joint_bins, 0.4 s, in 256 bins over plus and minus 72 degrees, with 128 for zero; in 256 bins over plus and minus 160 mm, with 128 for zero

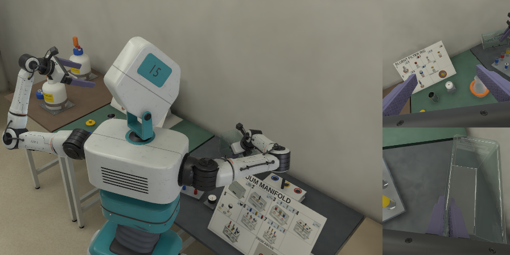R joints 80 48 -102 78 -81 37 -21, 617 -228 74, 39 39 -84, 71 -71 0, 9. L joints 9 74 51 110 -74 92 -21, 411 414 506, 74 -43 -51, -59 -78 -20, 128. Torso joints 399. Base. Camera -985 -523 1416, 77 25 -59, 32 -95 2

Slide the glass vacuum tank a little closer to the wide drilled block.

128 129 127 130 126 127 131 1 128 128 128 128 128 128 128 255 128 128 128 128
